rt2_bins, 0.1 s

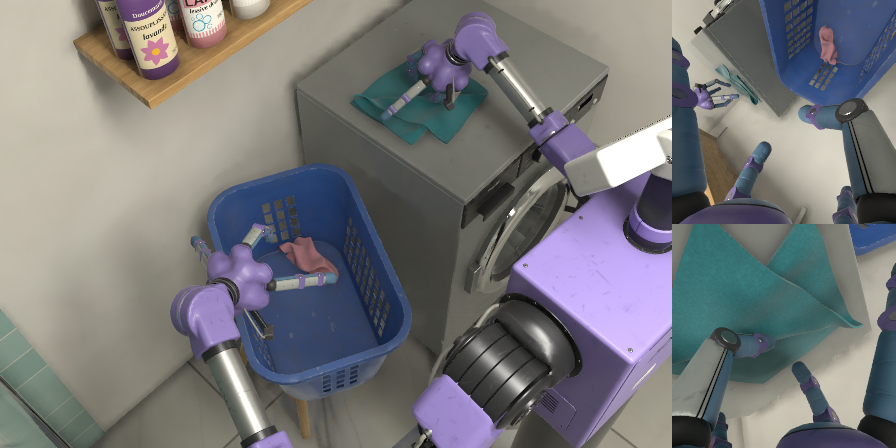R 762 -352 919, 50 4 -87, 86 7 50, 39, tips 0 -30 179, 146 0 157, 0 29 179, -146 0 157. L 581 270 999, 41 -71 -57, -29 49 -82, 59, tips 0 39 179, 144 0 160, 0 -39 179, -144 0 160. Camera -157 644 2226, 47 -35 -81, -65 -76 -5

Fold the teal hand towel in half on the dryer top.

0 128 128 124 128 128 128 203 128 128 128 128 128 128 128 128 128 128 128 128 128 128 128 128 128 128 178 128 128 128 128 128 128 128 128 128 128 128 128
